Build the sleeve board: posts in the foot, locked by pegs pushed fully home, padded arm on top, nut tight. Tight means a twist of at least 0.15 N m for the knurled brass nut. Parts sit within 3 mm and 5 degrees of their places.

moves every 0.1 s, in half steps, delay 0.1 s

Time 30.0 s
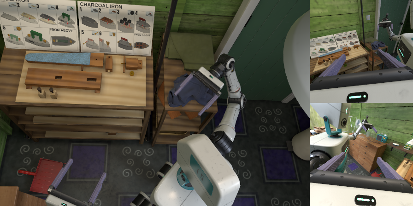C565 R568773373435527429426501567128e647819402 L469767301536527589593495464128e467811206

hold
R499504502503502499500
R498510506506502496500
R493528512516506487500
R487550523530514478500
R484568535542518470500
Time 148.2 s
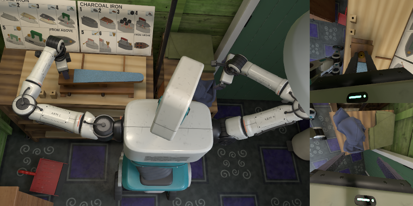C565 R617791424506594534528466590128e661708347 L423819428500600500477500597027e406756354

L498500499500602500500
L498500499499602502500
L500500500499604502500
L500500500499604502500
L498500499498602499500
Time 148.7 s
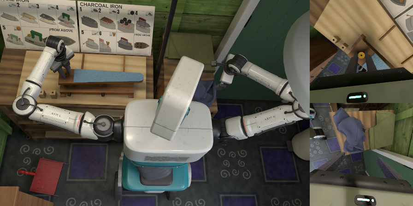C565 R617791424506594534528466590128e661708347 L423819428500600500568500573027e406757354

Re498500499 L498500499498602499500e500494500
L498500499499604502500
L498500499499604502500
L498500499500602500500
L498500499500602500500
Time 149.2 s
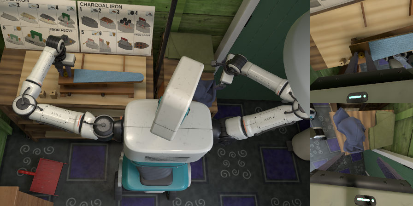C565 R617791424506594534528466590128e661708347 L423819428500600500599500483027e406756354

L500500500499604502500
L500500500499604502500
L498500499500602500500
L498500499500602500500
Re498500499 L498500499500604500500e500494500
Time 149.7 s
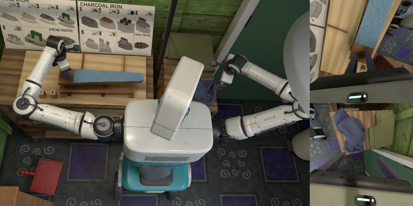C565 R617791424506594534528466590128e661708347 L423819428500600500532500405027e406757354

L500500500500604500500
L500500500500602500500
L500500500500604500500
L500500500499604502500
L500500500499602502500
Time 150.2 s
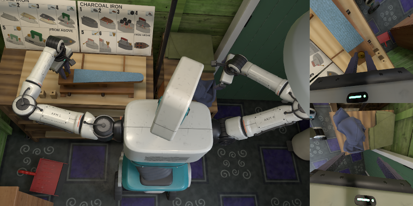C565 R617791424506594534528466590128e661708347 L423819428500600500446501416027e406756354

L498500499497602501500
L498500499498604499500
L498500499500596500500
L500500500499560502500
hold
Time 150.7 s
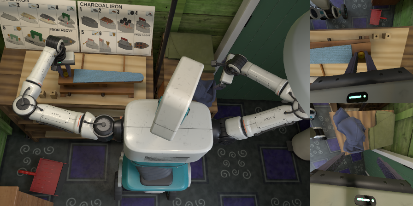C565 R617791424506594534528466590128e661708347 L423819427500600500400500501027e406757354

hold
hold
L498500499502500501511
hold
L498500499500500500500
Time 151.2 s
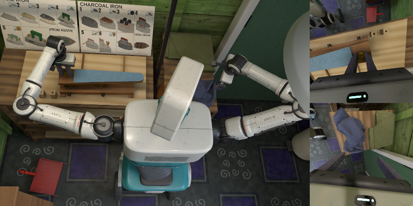C565 R617791424506594534528466590128e661708347 L423819427500600500400500505028e406757354

hold
L502500501500486500500
L502500501500458500500e502494501
Re502504501 L500500500500430500500
L500500500500408500500
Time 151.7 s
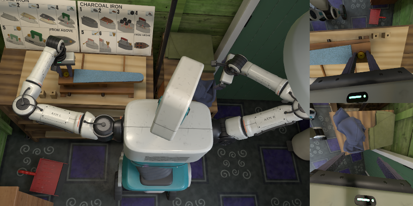C565 R617791424506594534528466590128e661708347 L423819427500600500401500483038e406757354

L500500500500396500500e502496501
L500500500500392500500
L500500500500392500500
L500502500500392500500
L500500500500392500500
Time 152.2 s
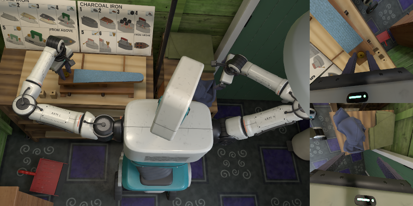C565 R617791424506594534528466590128e661708347 L423819427500600500460500408038e406756354

L500500500500392500500
L500500500500392500500
L500500500500392500500
L500500500500392500500
Re498500499 L500500500500392500500e501494498
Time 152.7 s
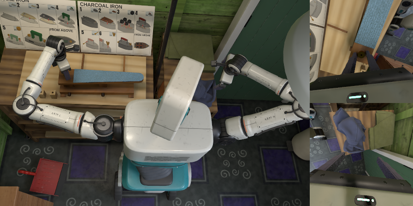C565 R617791424506594534528466590128e661708347 L423819427500600499559500419038e406757355

L500500500502392501500
L500498500502392501500
L500500500500392500500
L500500500500392500500
L500500500500392500500
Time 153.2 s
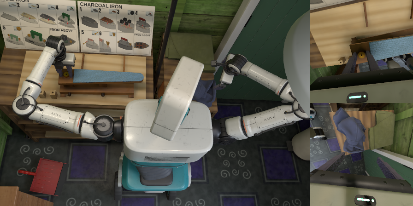C565 R617791424506594534528466590128e661708347 L423819427500600500600500509038e406756354

L500500500500392500500
L500502500500392500500
Re498500499 L500500500500392500500e500494500
L500498500500392500500
L500498500500390500500
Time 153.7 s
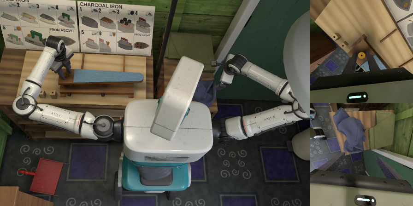C565 R617791424506594534528466590128e661708347 L423819428500600500543500590038e406756354

L500502500500416500500
L500502500500460500500
L500500500
hold
hold
L500500500500500500462
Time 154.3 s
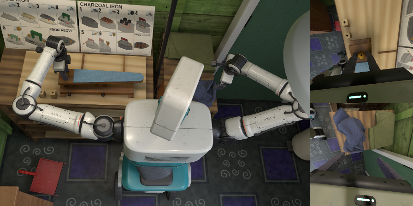C565 R617791424506594534528466590128e661708347 L423819427500600500496500600038e406756354

hold
hold
hold
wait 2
L500500500500516500500
L500500500500540500500
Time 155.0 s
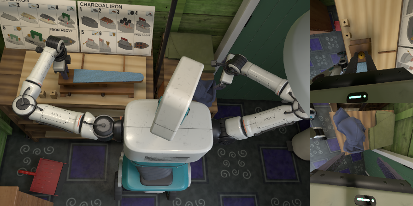C565 R617791424506594534528466590128e661708347 L423819428500600500496500600027e406756354

L500500500500566500500
L500500500500588500500
L500500500500598500500
L500500500500602500500
L499500497500604500500
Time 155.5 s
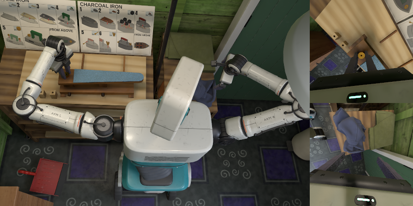C565 R617791424506594534528466590128e661708347 L423819428500600500558500581027e406757354

Re500502500 L499500497500604500500e500494500
L498500499500602500500
L498500499499602502500
L498500499499604502500
L498500499500604500500
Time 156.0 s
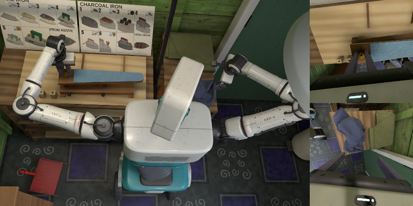C565 R617791424506594534528466590128e661708347 L423819428500600500600500497027e406756354

L498500499500602500500
L496500499500602500500
L496500499499604502500
L496500499499604502500
L496500499500602500500e502494501
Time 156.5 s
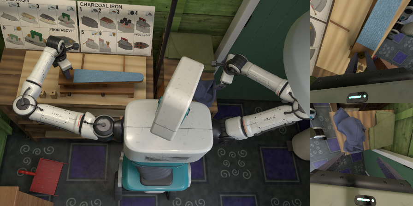C565 R617791424506594534528466590128e661708347 L423820428500600500552500415027e406757354

Re502502501 L496500500500602500500
L499500502500600500500
L500500500499590502500
L500500500500580500500
L500500500500572500500
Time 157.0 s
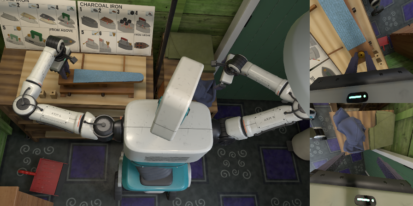C565 R617791424506594534528466590128e661708347 L423820428500600500462500407026e406757354

L498500499500562500500e501494498
L501500498500558500500
L501500498500554500500
L499500497499548502500
L498500499499536502500
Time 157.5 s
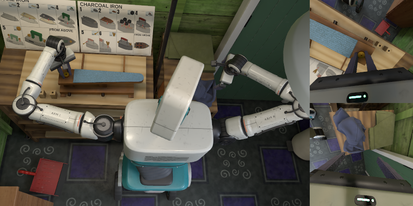C565 R617791424506594534528466590128e661708347 L423820428500600500418500442027e406756354

L498502499500518500500
hold
hold
L498500499500512500500
L498500499500526500500
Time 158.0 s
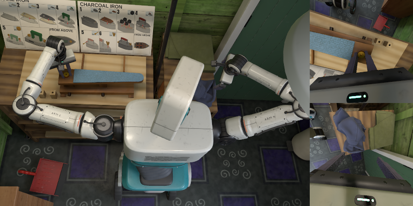C565 R617791424506594534528466590128e661708347 L423820428500600500410500456027e406756354

L499500497500530500500
L499500497499528502500
L498502499499516502500
hold
hold
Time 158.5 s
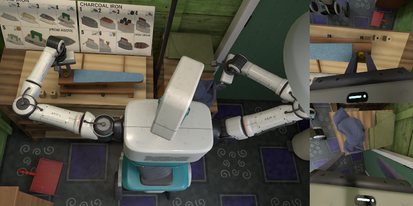C565 R617791424506594534528466590128e661708347 L423820428500600500403500477027e406756354

L498500499500500500534
hold
hold
hold
hold
hold
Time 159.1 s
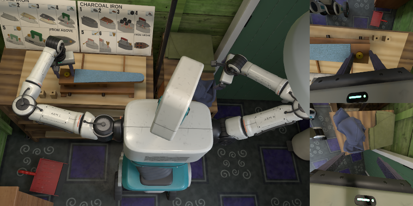C565 R616791424506594534528466590128e661708347 L422820427500600500403500477060e406756354

hold
L504496501
L504488501
L506470502
L506452500
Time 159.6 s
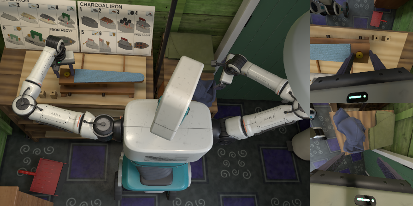C565 R616791424506594534528466590128e661708347 L422818427499600500403499477061e406756354

L499434493507500505500
L495422485517500511500
L493422474527500519500
L494432465532500523500
L496450466527500519500
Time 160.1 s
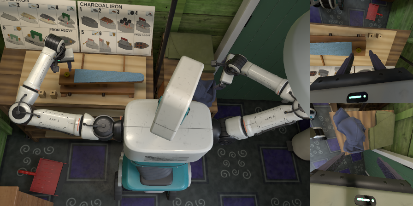C565 R617791424506594534528466590128e661708347 L422799423489598516403492477061e405755347

L496470473518500514500e499514454
L497486481508500507500e497512475
L500496489e497506490
L500500496500500500500e499500497
Le498500499
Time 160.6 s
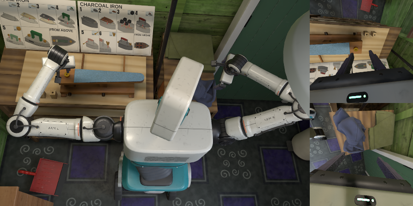C565 R617791424506594534528466590128e661709347 L421793417480594527404486476061e404757336

L500500500
hold
hold
hold
hold
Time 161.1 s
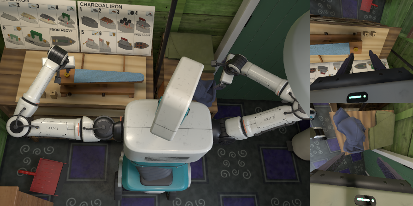C565 R617791424506594534528466590128e661708347 L421793417480594528404486476061e404758336

hold
hold
hold
hold
hold
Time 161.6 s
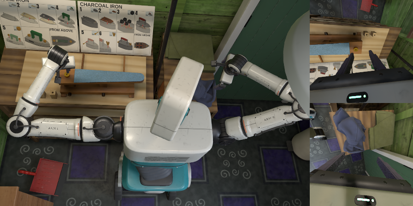C565 R617791424506594534528466590128e661708347 L421793417480594527404486476061e404758336

done
